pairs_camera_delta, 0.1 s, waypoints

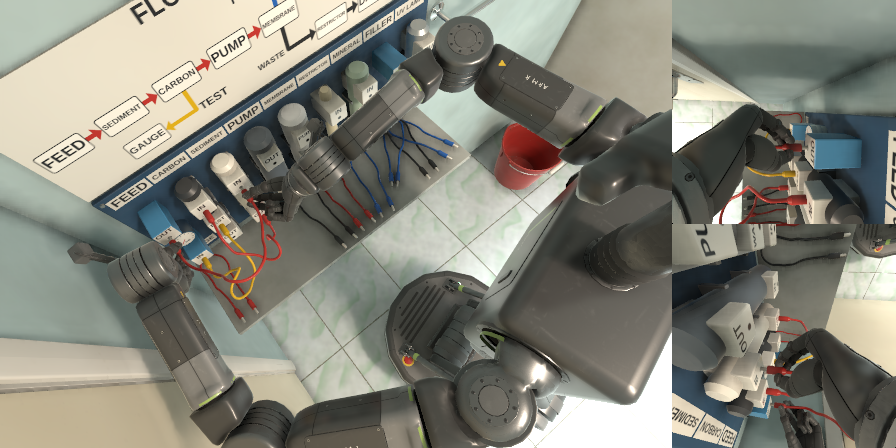R -179 -55 770, -96 10 25, 27 40 87, 6, tips 14 35 124, 23 57 125, 6 56 125, -10 43 56, -22 42 51. L -327 57 740, 0 -49 87, 33 -83 -46, 5, tips 14 -36 125, 25 -55 126, 7 -57 126, -10 -43 56, -22 -42 51. Base. Camera 972, -11 -36 -92

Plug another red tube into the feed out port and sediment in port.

R: position x=-7 y=-9 z=+2 grip=-6 thumb thumb_x=+3 thumb_y=+23 thumb_z=-9 index index_x=-2 index_y=-13 index_z=-6 middle middle_x=-1 middle_y=-11 middle_z=-6 ring ring_x=+0 ring_y=+0 ring_z=+0 little little_x=+1 little_y=+0 little_z=+0 | L: position x=-5 y=-9 z=+3 rotation rx=+0.0 ry=-0.2 rz=+0.7 grip=-5 thumb thumb_x=+4 thumb_y=-28 thumb_z=-12 index index_x=-4 index_y=+15 index_z=-6 middle middle_x=-2 middle_y=+13 middle_z=-7 ring ring_x=+0 ring_y=+0 ring_z=+0 little little_x=+1 little_y=+1 little_z=+1 | base forward=+0 left=+0 turn_left=+0.0
